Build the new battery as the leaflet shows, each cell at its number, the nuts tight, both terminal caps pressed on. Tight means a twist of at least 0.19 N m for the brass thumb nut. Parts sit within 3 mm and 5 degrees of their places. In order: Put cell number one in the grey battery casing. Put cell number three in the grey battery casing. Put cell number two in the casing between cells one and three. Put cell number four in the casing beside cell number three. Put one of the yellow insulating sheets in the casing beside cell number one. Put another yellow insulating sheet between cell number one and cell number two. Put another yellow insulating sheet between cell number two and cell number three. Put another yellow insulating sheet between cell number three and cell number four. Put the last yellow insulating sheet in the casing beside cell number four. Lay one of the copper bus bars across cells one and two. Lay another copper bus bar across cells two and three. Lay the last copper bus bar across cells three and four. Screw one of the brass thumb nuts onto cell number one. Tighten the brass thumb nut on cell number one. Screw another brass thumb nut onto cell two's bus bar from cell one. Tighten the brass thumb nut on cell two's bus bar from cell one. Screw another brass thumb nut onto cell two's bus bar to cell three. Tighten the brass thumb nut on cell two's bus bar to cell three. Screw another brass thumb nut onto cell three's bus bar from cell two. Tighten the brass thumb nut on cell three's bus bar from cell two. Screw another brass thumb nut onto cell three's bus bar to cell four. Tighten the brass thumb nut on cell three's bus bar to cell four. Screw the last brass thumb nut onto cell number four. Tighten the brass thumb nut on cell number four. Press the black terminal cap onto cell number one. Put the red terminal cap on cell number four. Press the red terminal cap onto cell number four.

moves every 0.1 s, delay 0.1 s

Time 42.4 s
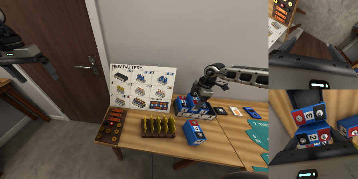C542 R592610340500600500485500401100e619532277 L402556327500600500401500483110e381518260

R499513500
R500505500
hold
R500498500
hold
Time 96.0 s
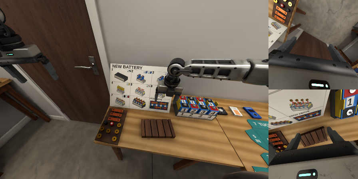C542 R540600333500600500599500483090e604531296 L402556327500600500401500483110e381518260

R437510498500501500500
R437511498
R437511498
R437512498501501501500
R438514498e441508512
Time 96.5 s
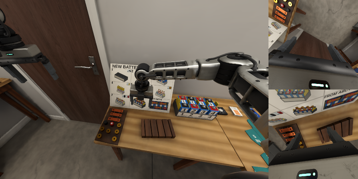C542 R506606332501600499598499482090e576536311 L402556327500600500401500483110e381518260

R438515498
R439517498
R444520497
R458522498
R474522500
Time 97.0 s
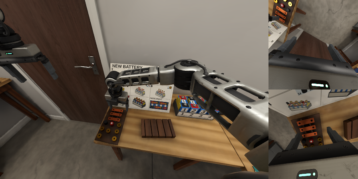C542 R474615331500600500598500481090e545542314 L402556327500600500401500483110e381518260

R488516501
R497509500
R500504500
R500502500500501500500
hold
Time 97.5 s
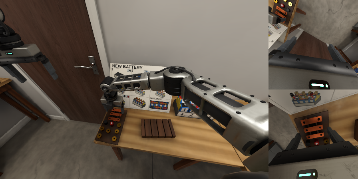C542 R470621331500600500598500481090e536546312 L402556327500600500401500483110e381518260

hold
R501505500
R500511501
R500517501
R500519500
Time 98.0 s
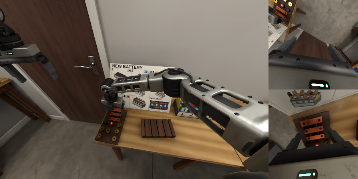C542 R469624332500600500598500481090e536548311 L402556327500600500401500483110e381518260

R500515500
R500508500
hold
hold
hold
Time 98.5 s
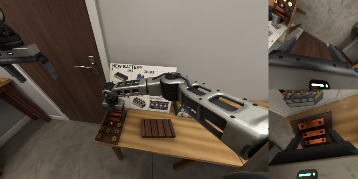C542 R470629331500600500598500481090e535551310 L402556327500600500401500483110e381518260

R500500500500500500475
hold
hold
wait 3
R500491500
R500481500
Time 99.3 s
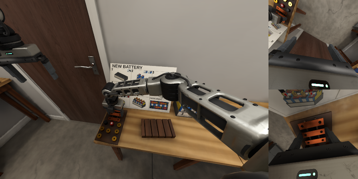C542 R470629331500600500598500481075e535551310 L402556327500600500401500483110e381518260

R502471501
R507465501
R523463504
R540464507499499500500
R552468509
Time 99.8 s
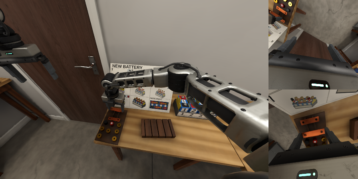C542 R474614332500600501598500481075e542542314 L402556327500600500401500483110e381518260

R557472508
R559476509500499500500
R560478510
R561480510499499499500
R562482509499499499500
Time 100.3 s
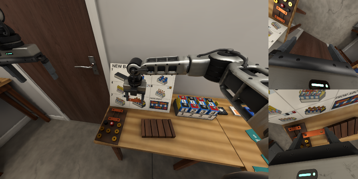C542 R504599337499600501598501482075e572533313 L402556327500600500401500483110e381518260

R562484510e549490479
R562486510500499500500e544490477
R563488510
R563490510500499499500
R563491510
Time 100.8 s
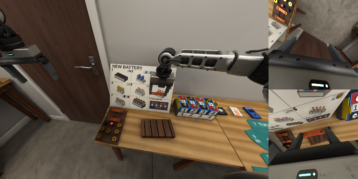C542 R537592342499600500599501484075e597529301 L402556327500600500401500483110e381518260

R563494510500499499500
R564498510500499500500
R563504510
R558514509500499500500
R550522508
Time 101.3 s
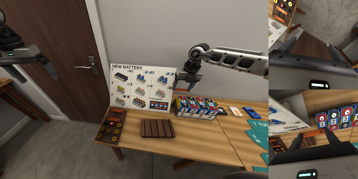C542 R571590347499600500599501486075e612530287 L402556327500600500401500483110e381518260

R532528505
R515529503e500504501
R503521501
R500510501
R500504499
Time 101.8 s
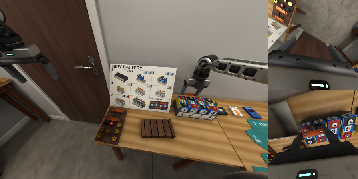C542 R586602349499600500599501487075e614533284 L402556327500600500401500483110e381518260

hold
hold
hold
R499504500
R499508501
R500510500
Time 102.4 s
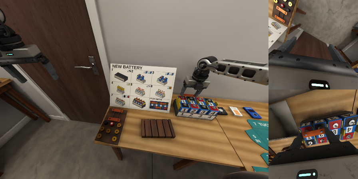C542 R586604349499600500599501487075e614533284 L402556327500600500401500483110e381518260

R500510500
R500509500
R500506500
hold
hold
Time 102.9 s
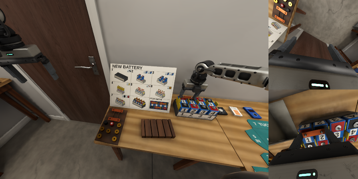C542 R586609349500600500599500487075e614535285 L402556327500600500401500483110e381518260

hold
R500500500500500499511
hold
hold
hold
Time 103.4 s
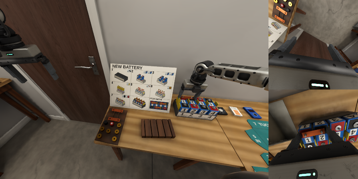C542 R586609349500600500599500487086e613535285 L402556327500600500401500483110e381518260

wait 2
R500492500
R499482500
R494468499
R487460497500500501504
R470463493
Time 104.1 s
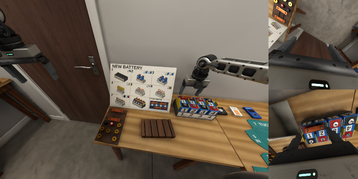C542 R585599349500600500599500487086e614533284 L402556327500600500401500483110e381518260

R453473489499501500500
R442483488
R439492487e482494521
R438498486500501500500e479495523
R438502485e474496525
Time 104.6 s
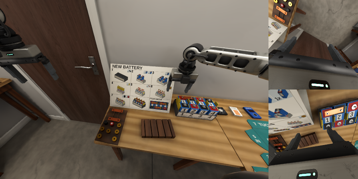C542 R558589343500600500599500486090e609530290 L402557327500600500401500483110e381518260

R439506485
R439508486500501500500
R438510486
R439512486500501501500
R440514487
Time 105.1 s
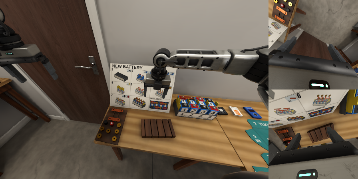C542 R524592335501600500599499484090e592529305 L402556327500600500401500483110e381518260

R440515487500501500500
R441517486500501500500e447508516
R442519486e448510511
R443522487500501501500e445513507
R443525487e446516502
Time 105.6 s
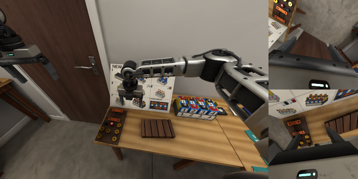C542 R492602328501600500598499482090e565534314 L402557327500600500401500483110e381518260

R447530488e448520497
R452533489e451520493
R467532493
R482527497501501500500
R494518499
